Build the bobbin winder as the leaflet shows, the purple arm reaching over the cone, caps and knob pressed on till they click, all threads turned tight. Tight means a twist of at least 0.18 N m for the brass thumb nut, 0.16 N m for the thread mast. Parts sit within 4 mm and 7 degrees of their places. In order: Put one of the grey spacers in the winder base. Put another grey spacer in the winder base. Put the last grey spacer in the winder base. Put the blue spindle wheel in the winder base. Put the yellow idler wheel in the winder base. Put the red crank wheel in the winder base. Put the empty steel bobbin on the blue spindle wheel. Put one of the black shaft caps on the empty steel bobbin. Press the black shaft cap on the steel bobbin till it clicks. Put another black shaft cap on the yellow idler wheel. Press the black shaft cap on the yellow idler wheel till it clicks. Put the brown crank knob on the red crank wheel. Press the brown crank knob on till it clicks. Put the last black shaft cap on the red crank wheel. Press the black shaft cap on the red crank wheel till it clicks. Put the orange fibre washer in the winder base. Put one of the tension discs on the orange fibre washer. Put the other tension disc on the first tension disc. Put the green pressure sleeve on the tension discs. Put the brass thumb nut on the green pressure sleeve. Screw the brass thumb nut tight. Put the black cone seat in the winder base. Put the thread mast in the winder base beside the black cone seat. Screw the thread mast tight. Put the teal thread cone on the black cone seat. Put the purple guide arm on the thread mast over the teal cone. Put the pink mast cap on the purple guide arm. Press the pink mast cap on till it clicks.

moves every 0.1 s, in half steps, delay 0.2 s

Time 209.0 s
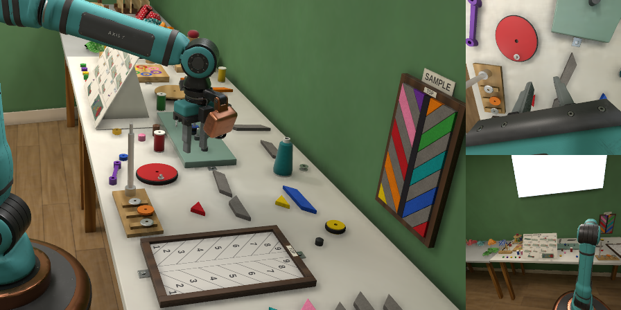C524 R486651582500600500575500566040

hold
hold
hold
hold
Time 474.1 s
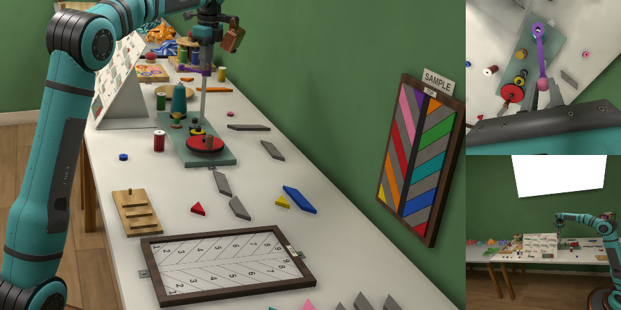C524 R486625680500600500545500590021

hold
R499502498500502500510
hold
hold
hold
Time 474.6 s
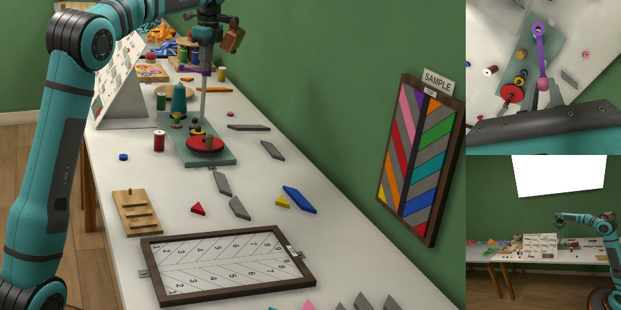C524 R486625680500600500545500589024

R498494496
R501484497
R501474497
R501466497
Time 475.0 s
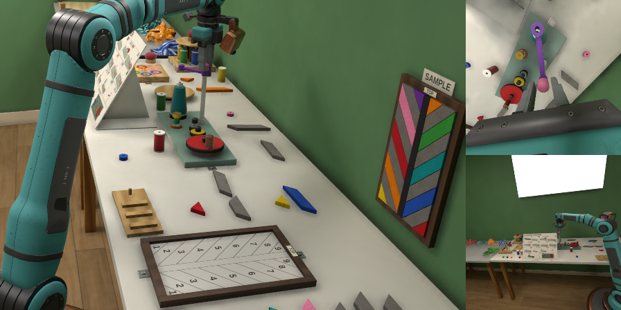C524 R486626680500600500545500589031

R498464496
R498472496
hold
hold
